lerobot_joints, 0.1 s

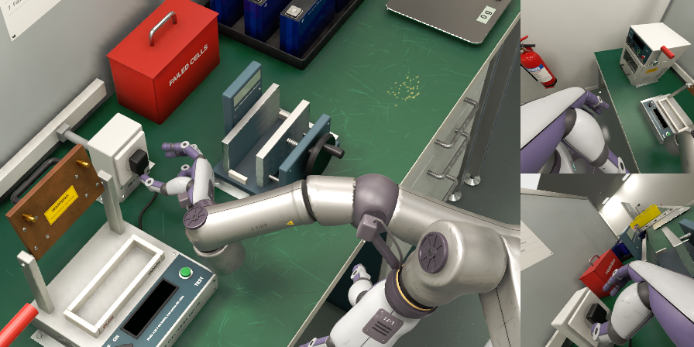R joints -17 69 50 72 -69 9, 795 -196 944, 96 -13 -24, -13 -99 4, 61, tips 16 13 136, 26 90 138, 5 90 137, -11 31 88. L joints -61 -3 103 -37 93 153, 336 124 1226, 42 -47 -78, -18 -88 44, 106, tips 17 12 136, 28 -115 137, 5 -116 138, -18 -116 134. Camera 200 662 2227, 25 -56 -79, -92 -39 -1
{"right_j1.pos": -16.5, "right_j2.pos": 69.3, "right_j3.pos": 49.8, "right_j4.pos": 71.9, "right_j5.pos": -68.9, "right_j6.pos": 9.2, "right_grip.pos": 57, "right_thumb_x.pos": 16.5, "right_thumb_y.pos": 12.8, "right_thumb_z.pos": 136.4, "right_index_x.pos": 26.0, "right_index_y.pos": 89.9, "right_index_z.pos": 137.9, "right_middle_x.pos": 5.5, "right_middle_y.pos": 90.0, "right_middle_z.pos": 137.5, "right_ring_x.pos": -10.9, "right_ring_y.pos": 30.6, "right_ring_z.pos": 88.1, "left_j1.pos": -61.3, "left_j2.pos": -3.5, "left_j3.pos": 103.0, "left_j4.pos": -37.1, "left_j5.pos": 92.9, "left_j6.pos": 153.2, "left_grip.pos": 100, "left_thumb_x.pos": 16.5, "left_thumb_y.pos": 12.1, "left_thumb_z.pos": 135.8, "left_index_x.pos": 28.4, "left_index_y.pos": -114.9, "left_index_z.pos": 137.3, "left_middle_x.pos": 5.5, "left_middle_y.pos": -115.6, "left_middle_z.pos": 137.8, "left_ring_x.pos": -17.6, "left_ring_y.pos": -116.1, "left_ring_z.pos": 133.8}

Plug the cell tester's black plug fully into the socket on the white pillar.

{"right_j1.pos": -18.0, "right_j2.pos": 65.2, "right_j3.pos": 56.5, "right_j4.pos": 72.0, "right_j5.pos": -70.9, "right_j6.pos": 11.3, "right_grip.pos": 57, "right_thumb_x.pos": 16.5, "right_thumb_y.pos": 13.2, "right_thumb_z.pos": 136.4, "right_index_x.pos": 25.8, "right_index_y.pos": 89.7, "right_index_z.pos": 137.9, "right_middle_x.pos": 5.5, "right_middle_y.pos": 90.2, "right_middle_z.pos": 137.2, "right_ring_x.pos": -10.9, "right_ring_y.pos": 30.7, "right_ring_z.pos": 87.6, "left_j1.pos": -61.3, "left_j2.pos": -3.5, "left_j3.pos": 103.0, "left_j4.pos": -37.1, "left_j5.pos": 92.9, "left_j6.pos": 153.2, "left_grip.pos": 100, "left_thumb_x.pos": 16.5, "left_thumb_y.pos": 12.1, "left_thumb_z.pos": 135.8, "left_index_x.pos": 28.4, "left_index_y.pos": -114.9, "left_index_z.pos": 137.3, "left_middle_x.pos": 5.5, "left_middle_y.pos": -115.6, "left_middle_z.pos": 137.8, "left_ring_x.pos": -17.6, "left_ring_y.pos": -116.1, "left_ring_z.pos": 133.8}
